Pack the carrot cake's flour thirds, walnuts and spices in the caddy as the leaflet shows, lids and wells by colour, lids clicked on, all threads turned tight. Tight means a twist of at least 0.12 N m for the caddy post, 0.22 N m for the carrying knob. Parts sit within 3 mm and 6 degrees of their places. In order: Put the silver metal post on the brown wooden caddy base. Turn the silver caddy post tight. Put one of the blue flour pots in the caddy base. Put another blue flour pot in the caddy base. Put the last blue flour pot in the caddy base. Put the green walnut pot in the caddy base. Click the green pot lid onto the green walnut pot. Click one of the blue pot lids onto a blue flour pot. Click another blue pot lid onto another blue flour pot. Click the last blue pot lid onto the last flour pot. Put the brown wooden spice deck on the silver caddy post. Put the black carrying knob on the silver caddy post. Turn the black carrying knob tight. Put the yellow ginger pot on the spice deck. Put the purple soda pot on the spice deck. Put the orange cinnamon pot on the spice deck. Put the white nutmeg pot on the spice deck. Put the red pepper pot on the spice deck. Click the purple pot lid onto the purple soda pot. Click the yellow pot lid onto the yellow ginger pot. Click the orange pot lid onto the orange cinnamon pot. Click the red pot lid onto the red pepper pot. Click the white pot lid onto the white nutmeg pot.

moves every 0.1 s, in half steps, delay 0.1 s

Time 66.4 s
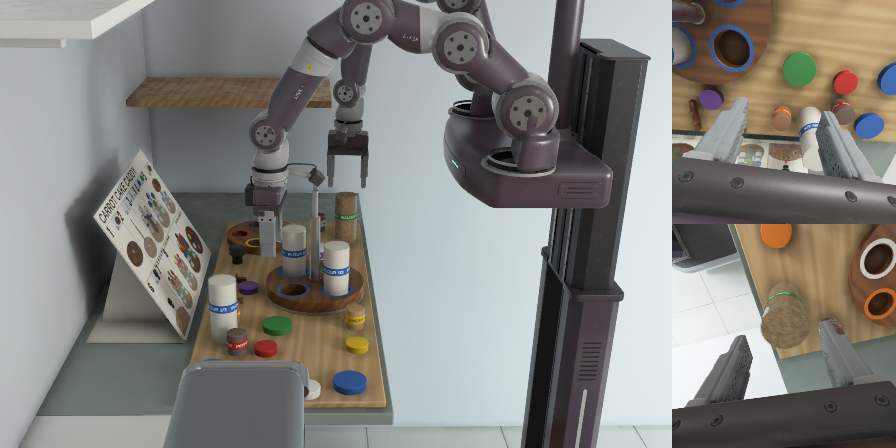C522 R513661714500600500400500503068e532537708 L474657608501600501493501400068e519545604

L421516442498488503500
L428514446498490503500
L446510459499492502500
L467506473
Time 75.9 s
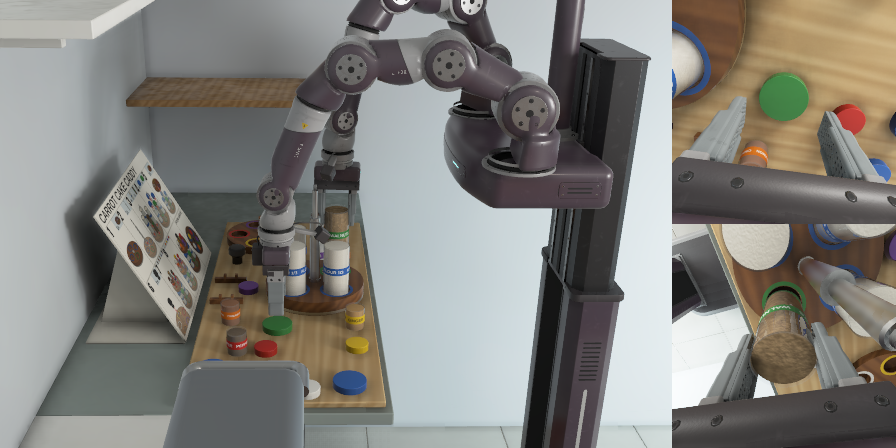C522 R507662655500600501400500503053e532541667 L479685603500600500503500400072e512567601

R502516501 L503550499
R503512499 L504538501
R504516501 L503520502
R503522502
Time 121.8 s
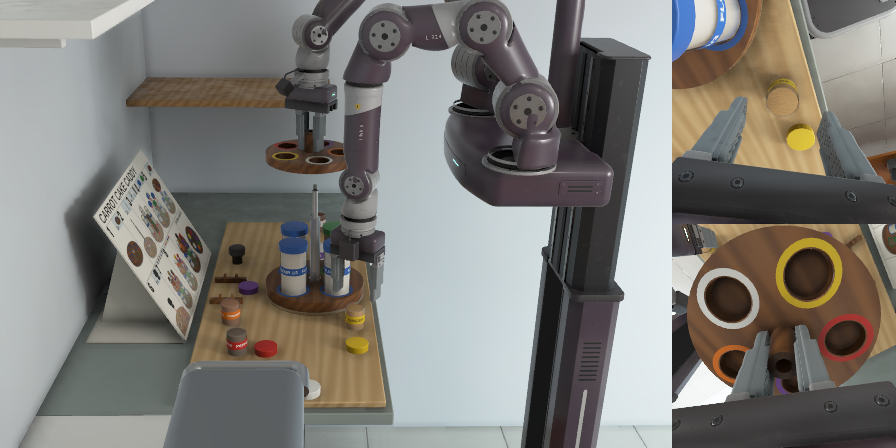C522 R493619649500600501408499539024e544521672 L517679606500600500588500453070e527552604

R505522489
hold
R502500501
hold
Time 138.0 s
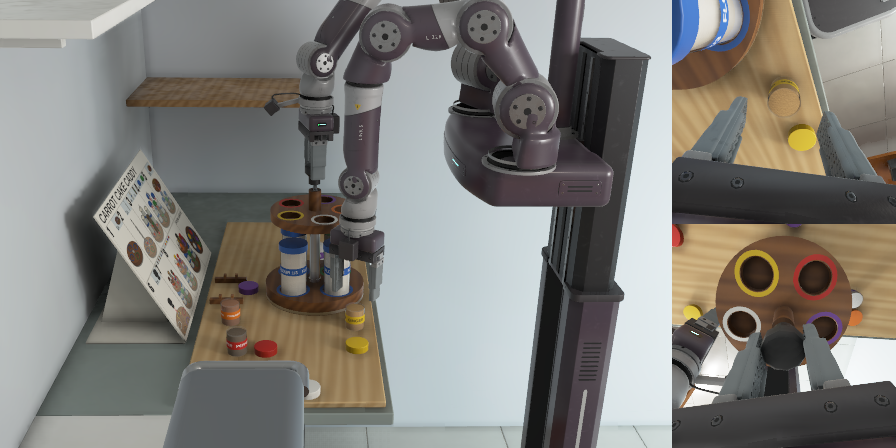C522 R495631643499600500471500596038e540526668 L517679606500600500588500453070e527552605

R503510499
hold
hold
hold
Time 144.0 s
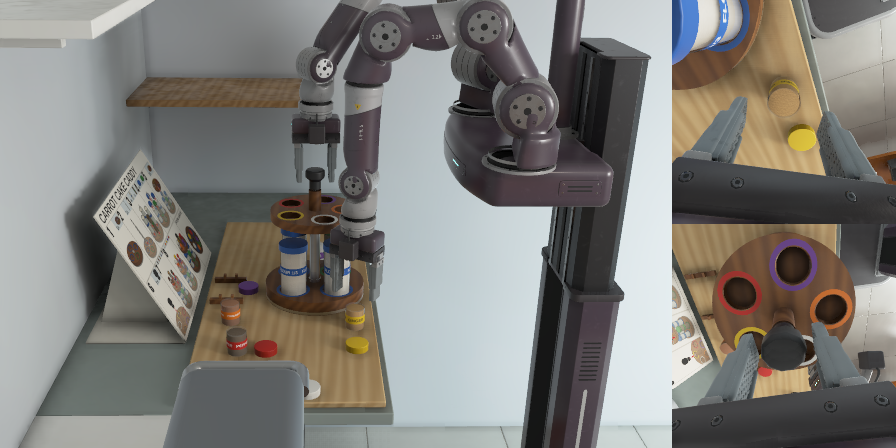C522 R496633643500600500598500520054e539527667 L517679606500600500588500453070e527552605

R503498499502386501500
R503498499500384500500
R503498502500384500500
R503498502500384500500
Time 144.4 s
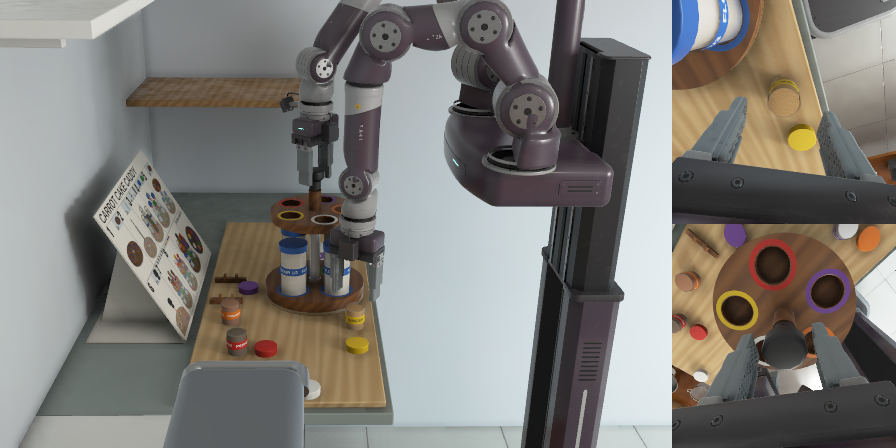C522 R496633643500600500548500588054e539527667 L517679606500600500588500453070e527552605

R502498501501392503500
R502498501499432502500
R502500501500476500500
R502500501
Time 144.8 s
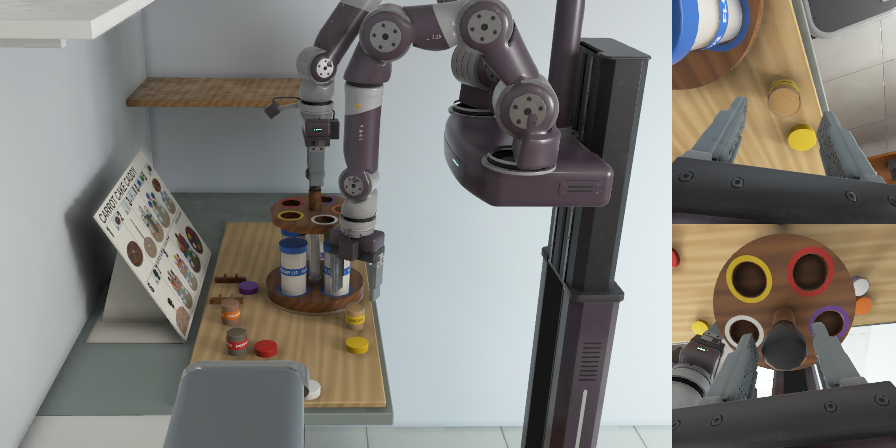C522 R496633643500600500487500599054e539527667 L517679606500600500588500453070e527552605

hold
R503498499500502500460
R503498499500500500460
R502498501500500500460
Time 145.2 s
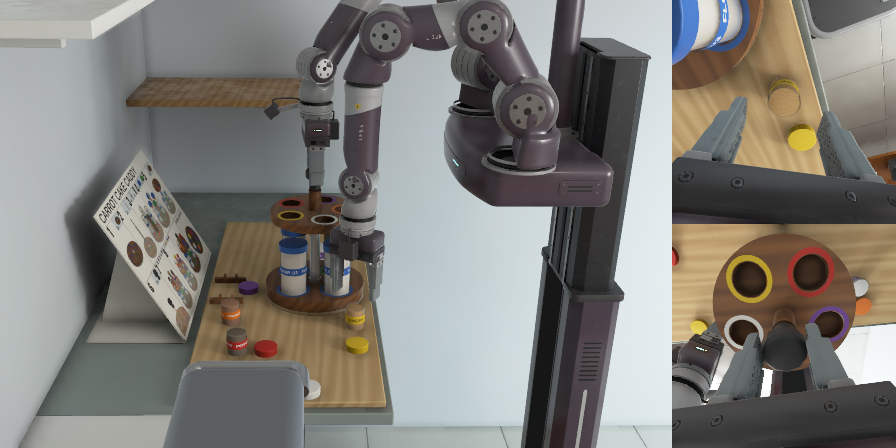C522 R496633643500600500488500599039e539527667 L517679606500600500588500453070e527552605

R503498499500500500490
R503498499500508500490
R503498499500548500490
R503498499500592500500
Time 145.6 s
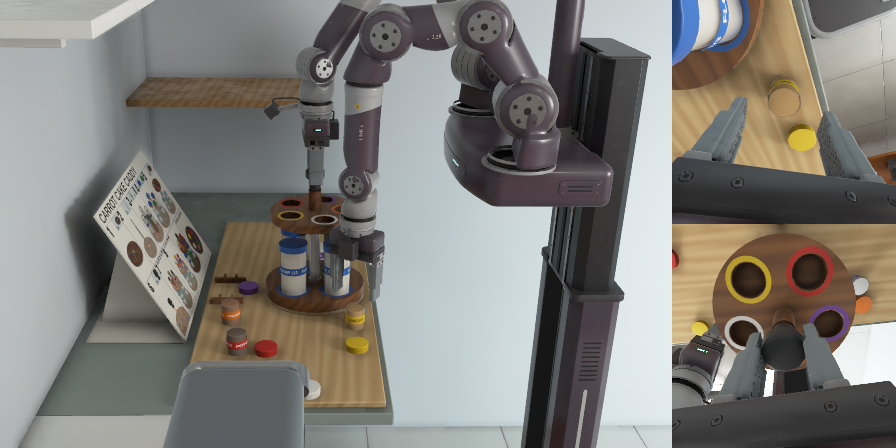C522 R495633643500600500494500600038e539527667 L517679606500600500588500453070e527552605

R503498499500614500500
R503498499498616499500
R503498499497616501500
R503498499500616500500
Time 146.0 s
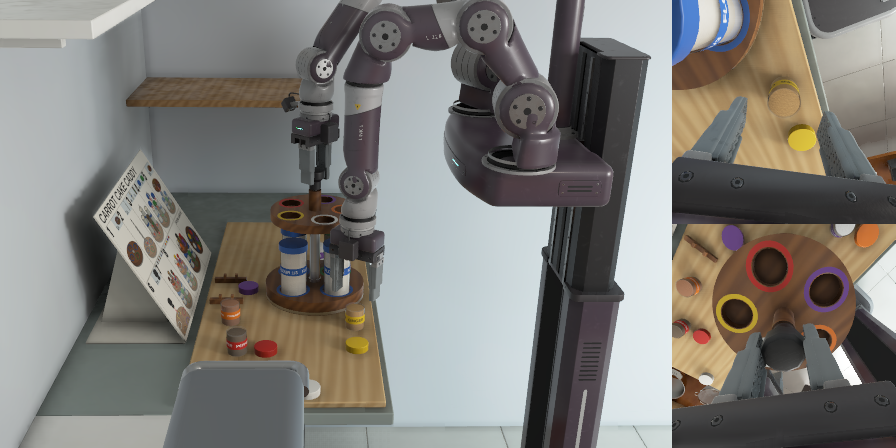C522 R496634643500600500570500572038e539527667 L517679606500600500588500453070e527552605

R503498499498616499500
R503498499497616501500
R503498499498618499500
R503498499500618500500
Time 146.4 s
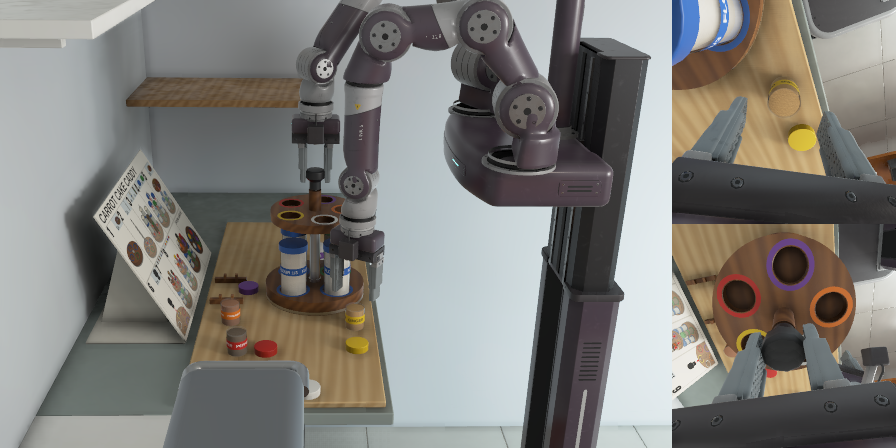C522 R496634643500600500600500492038e539527667 L517679606500600500588500453070e527552605

R503498499500616500500
R503498499498616499500
R503498499497616501500
R503498499497616501500
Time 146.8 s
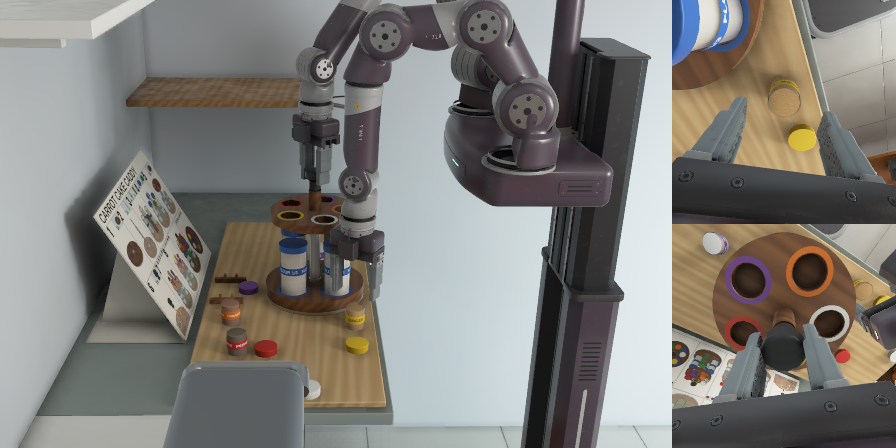C522 R495634643500600501558501418038e539527667 L517679606500600500588500453070e527552605

R503498499498616499500
R503498499498616499500
R503498499497616501500
R503498499497616501500
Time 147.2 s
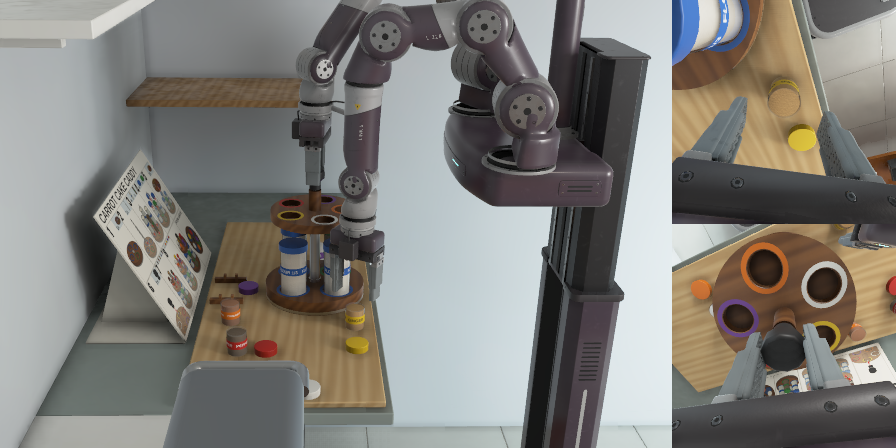C522 R495634643500600501475501403038e539527667 L517679606500600500588500453070e527552605

R503498499497616501500
R503498499497618501500
R503498499497618501500
R503498499497616501500
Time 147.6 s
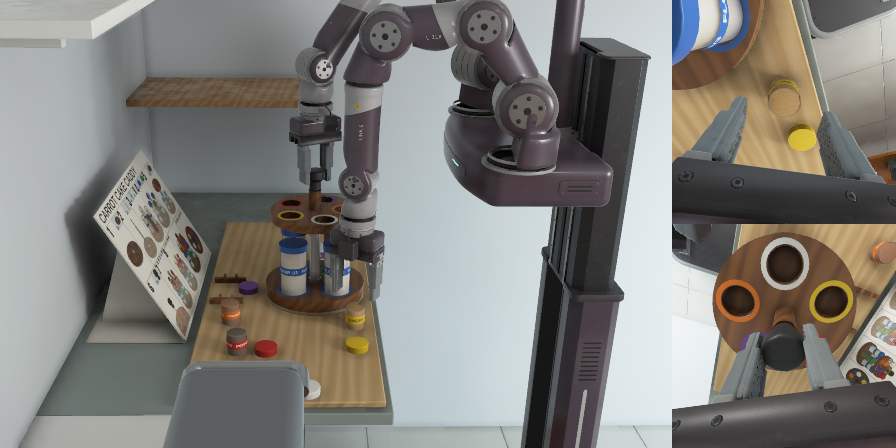C522 R496634643501600501410501457038e539527667 L517679606500600500588500453070e527552605

R503498499499616502500
R503498499499616502500
R503498499499616502500
R503498499499608502500
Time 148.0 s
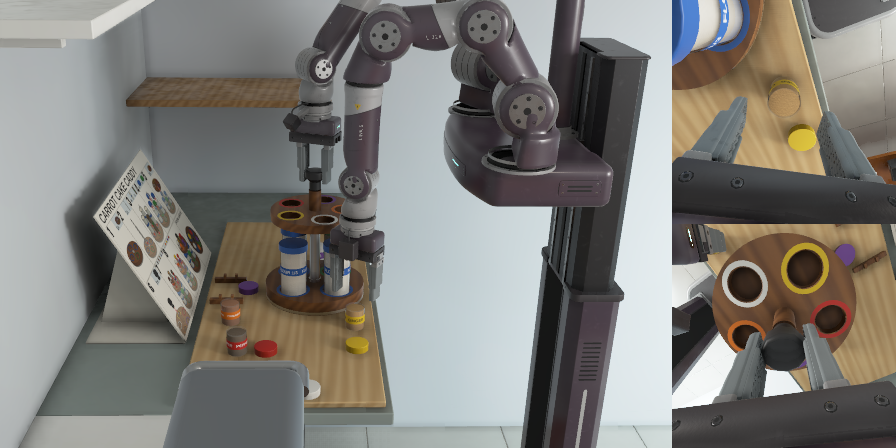C522 R496634643501600500409500542038e539527667 L517679606500600500588500453070e527552605

R503498499499568502500
R503498499499526502500
R503498499500504500500
hold
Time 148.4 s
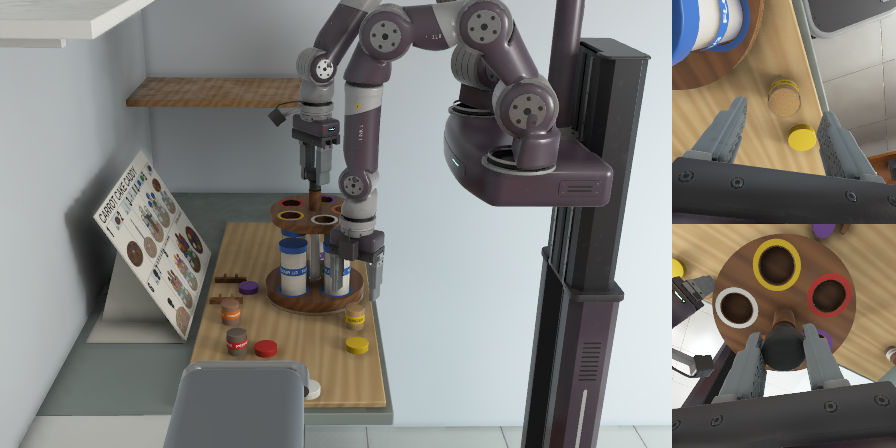C522 R496634643500600500434500575038e539527667 L517679606500600500588500453070e527552605

hold
R503498499500500500516
hold
hold
hold
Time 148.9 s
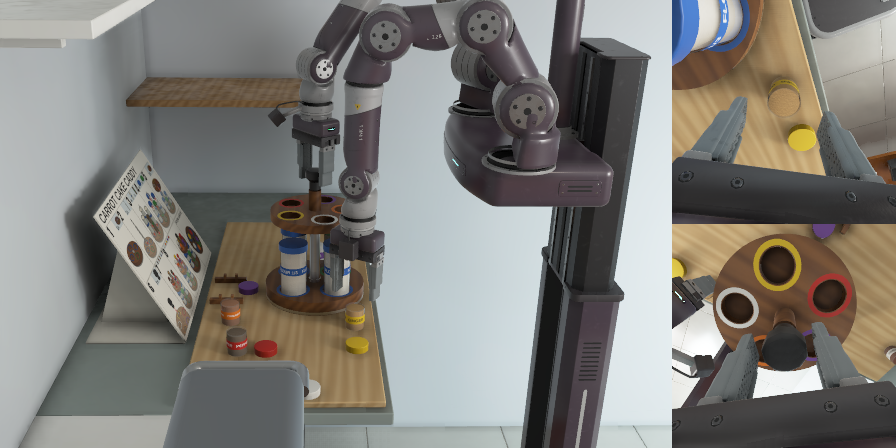C522 R496634643500600500434500575054e539527667 L517679606500600500588500453070e527552605

R501498503500492500500
R501498503500452500500
R502498501502408501500
R504498501502388501500
